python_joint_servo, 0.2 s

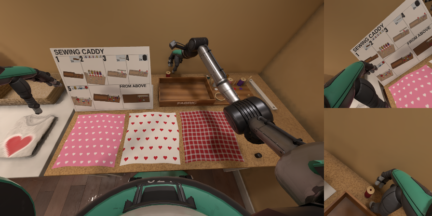R joints 58 11 -28 62 37 -64 11, 694 -86 901, 1 25 -97, 98 21 6, 44, tips 15 17 125, 23 76 125, 6 76 125, -10 40 66, -22 39 60. L joints -2 49 36 136 58 -99 16, 380 371 1020, 0 1 -100, -100 0 0, 96, tips 15 12 123, 21 -106 124, 4 -106 125, -13 -107 122, -28 -104 102. Torso joints 256. Base. Camera 125 -3 1297, 57 -2 -82, -4 -100 0
right.servo_j([1.010, 0.195, -0.490, 1.085, 0.642, -1.116, 0.195])
right.gripper.move(0.044)
right.move_thumb(0.015, 0.017, 0.125)
right.move_index(0.023, 0.076, 0.125)
right.move_middle(0.006, 0.076, 0.125)
right.move_ring(-0.010, 0.040, 0.066)
right.move_little(-0.022, 0.039, 0.060)
left.servo_j([-0.031, 0.853, 0.626, 2.381, 1.020, -1.726, 0.284])
left.gripper.move(0.096)
left.move_thumb(0.015, 0.012, 0.123)
left.move_index(0.021, -0.106, 0.124)
left.move_middle(0.004, -0.106, 0.125)
left.move_ring(-0.013, -0.107, 0.122)
left.move_little(-0.028, -0.104, 0.102)
torso.move(0.256)
base.move(0.000, 0.000, 0.000)

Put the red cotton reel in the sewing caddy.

right.servo_j([1.010, 0.173, -0.522, 1.102, 0.498, -1.135, 0.377])
